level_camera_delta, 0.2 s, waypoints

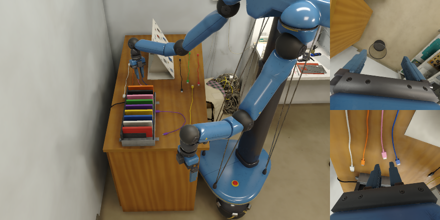R -181 1080 1497, 13 97 -22, 88 -1 47, 25. L 80 987 686, 0 100 0, 42 0 -91, 94. Base. Camera 1915, -1 68 73, 100 1 0

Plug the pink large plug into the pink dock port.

R500502500500500500500 L500500500 B500500500
